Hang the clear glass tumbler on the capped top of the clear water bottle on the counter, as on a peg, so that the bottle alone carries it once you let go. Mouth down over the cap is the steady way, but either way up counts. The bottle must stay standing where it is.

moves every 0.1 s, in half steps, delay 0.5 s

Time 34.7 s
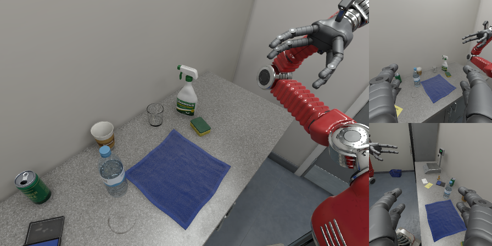C546 R572558361424542450441490580111t518435648i518562648m482562648r482438648e598607424 L538561247464512592593506536126t518574647i518426647m482426647r482574647e578631171

R463530513537502489500
R464530515535500490500
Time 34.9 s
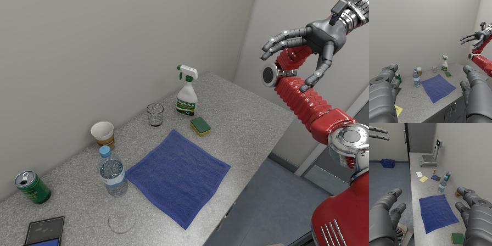C546 R568561362424550458443481580111t518435647i518562648m482562648r482438648e602604425 L538561247464512592593506536126t518574647i518426647m482426647r482574647e578631171

R464532515535500490500
R462534515535498490500
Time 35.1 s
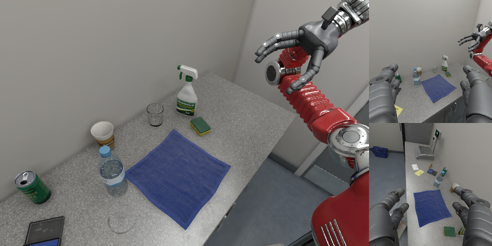C546 R564565364425558467444472578106t518438648i518559648m482559648r482441648e605602425 L538561247464512592593506536126t518574647i518426647m482426647r482574647e578631171

R462534515535496490500
R462534517535494490500
